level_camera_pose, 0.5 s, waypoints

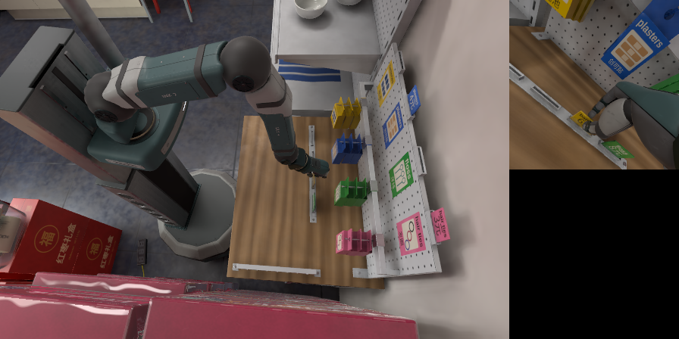R 159 925 385, 0 100 0, 100 0 -7, 2, tips 15 34 124, 16 60 125, 7 43 74. Base. Camera 981, -7 91 41, 100 7 0
R540731346500600500600500493002t500500500i500500500m500500500 B500500500

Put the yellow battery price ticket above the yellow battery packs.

R540734346500600500600500492000t500507500i501492500m499500499
